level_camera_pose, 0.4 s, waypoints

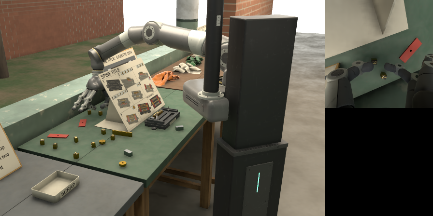R -336 624 1657, -2 98 -21, -72 -16 -68, 25, tips 0 -25 157, 30 122 159, 0 24 160, -30 125 157. Base. Camera 1462, 0 35 94, 100 0 0
R416656664498598479428484432025t500500500i500500500m500500500r500500500 B500500500

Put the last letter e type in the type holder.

R418662665498598479428484432019t500503501i500503498m500497500r500499500
